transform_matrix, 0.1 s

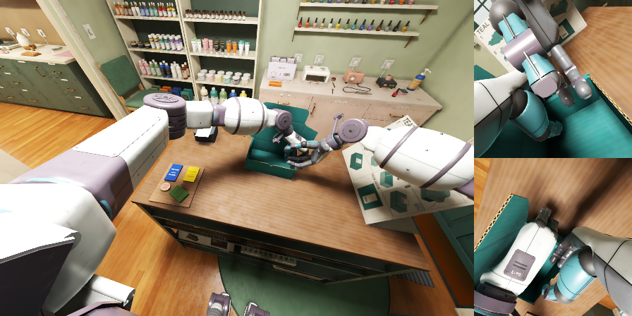R 639 -95 137, 3 93 -36, -1 -36 -93, 51, tips 21 23 153, 30 93 155, 6 95 155. L 710 -128 40, 8 0 -100, -3 100 0, 28, tips 21 -34 153, 30 -82 155, 6 -82 154. Base. Head 14 49. Camera 108 20 660, 64 16 -75, 25 -97 0
right matrix: 1.000 -0.013 0.025 0.639 -0.028 -0.355 0.934 -0.095 -0.003 -0.935 -0.356 0.137; gripper: 0.051; thumb: 0.021 0.023 0.153; index: 0.030 0.093 0.155; middle: 0.006 0.095 0.155
left matrix: -0.997 -0.028 0.076 0.710 -0.029 1.000 -0.001 -0.128 -0.076 -0.003 -0.997 0.040; gripper: 0.028; thumb: 0.021 -0.034 0.153; index: 0.030 -0.082 0.155; middle: 0.006 -0.082 0.154
base: 0.000 0.000 0.000
head: 0.251 0.848

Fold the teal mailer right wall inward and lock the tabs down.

right matrix: 1.000 -0.008 0.026 0.638 -0.028 -0.312 0.950 -0.095 0.000 -0.950 -0.312 0.122; gripper: 0.064; thumb: 0.022 0.023 0.153; middle: 0.005 0.122 0.155
left matrix: -0.997 -0.028 0.076 0.711 -0.028 1.000 0.001 -0.129 -0.076 -0.002 -0.997 0.066; index: 0.030 -0.082 0.154
head: 0.249 0.846
